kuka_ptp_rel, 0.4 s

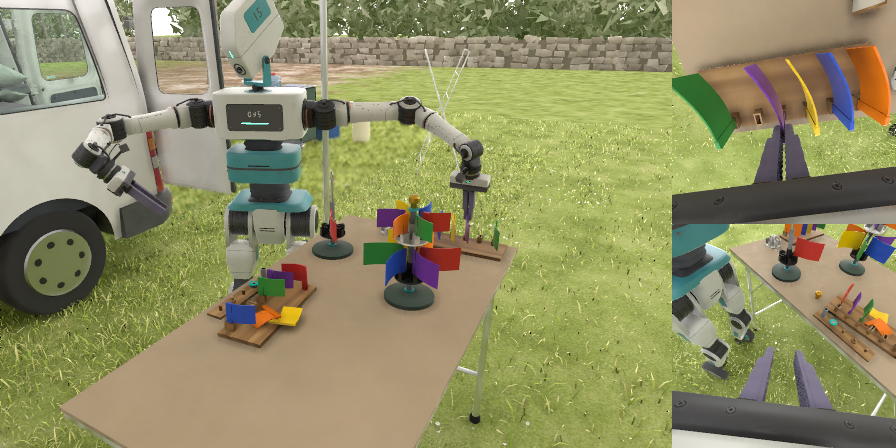R joints 83 55 -86 74 -48 87 -92, 475 -234 1002, -22 67 -71, 95 31 0, 31. L joints 63 99 -89 61 -84 75 -61, 178 772 888, -19 8 -98, -40 -92 0, 5. Torso joints 402. Base. Camera 1844 446 1527, -92 -9 -38, -9 100 -1

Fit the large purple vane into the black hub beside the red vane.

R: PTP_REL {A1 0.09, A2 -0.04, A3 0.01, A4 0.01, A5 0.00, A6 0.05, A7 0.12}
L: PTP_REL {A1 5.82, A2 2.31, A3 12.48, A4 -1.18, A5 -7.13, A6 16.60, A7 -3.21}
L: GRIP(0.0)
